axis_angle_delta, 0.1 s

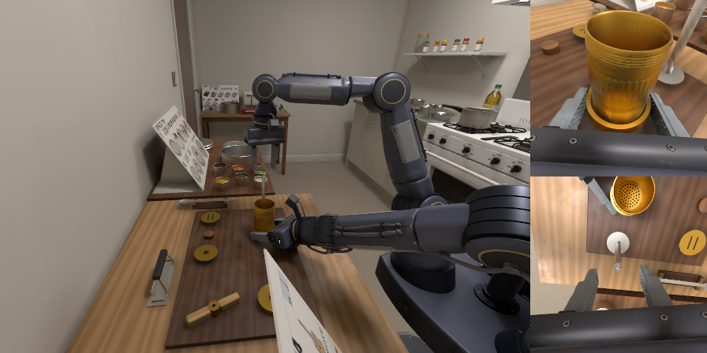R 434 -460 1030, 0 0 -100, 100 -4 0, 50. L 465 -366 868, 42 -80 -43, -88 -47 0, 73. Base. Camera 695 185 1323, -34 -84 -43, -93 37 2

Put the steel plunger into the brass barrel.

right position: -0.1 -0.2 -0.4; rotation: 0.06 0.02 1.00 3.0; gripper: 4.8
left position: 0.0 0.0 0.0; rotation: 0.23 -0.89 0.40 0.1; gripper: 6.4
base: 0.0 0.0 0.0
